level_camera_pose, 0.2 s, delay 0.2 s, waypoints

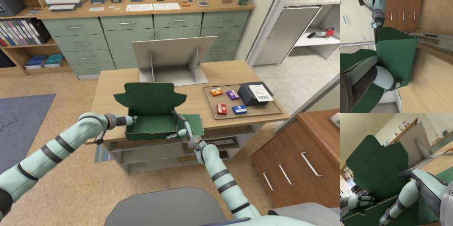R 2 532 343, -98 2 20, 19 -17 97, 81, tips 7 -19 99, 19 103 97, 4 106 103. L -184 554 389, -4 71 70, -100 1 -7, 8, tips 13 -30 103, 18 -51 105, 3 -51 106. Base. Head -8 50. Camera 1452, 1 79 61, 100 -1 0
R501633336402502520519483597081t500500500i500500500m500500500 L454639347496571570400501493008t500500500i500500500m500500500 B500500500 E500500

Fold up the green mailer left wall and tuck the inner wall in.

R500634336402502520520486597081i500500499m499501498 L454642347497571570400502493000t503486495i500507497m500511495 E505497
